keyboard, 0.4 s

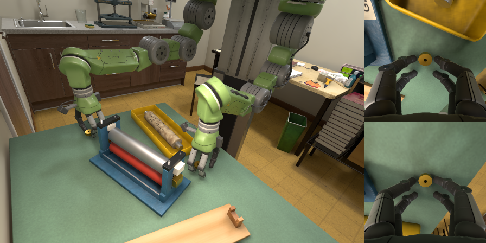R -289 458 596, 4 100 5, -82 0 57, 35, tips 18 -26 146, 18 25 147, -18 25 147, -18 -25 147. L 118 459 449, 6 100 -4, 57 0 82, 35, tips 18 25 146, 18 -26 147, -18 -25 147, -18 25 147. Base. Camera 1336, 6 54 84, 99 -11 0

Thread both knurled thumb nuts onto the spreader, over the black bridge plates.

R> x10 thumb 0 5 0 index 0 -5 0 middle 0 -5 0 ring 0 6 0 L> x10 thumb 0 -5 0 index 0 5 0 middle 0 5 0 ring 0 -6 0
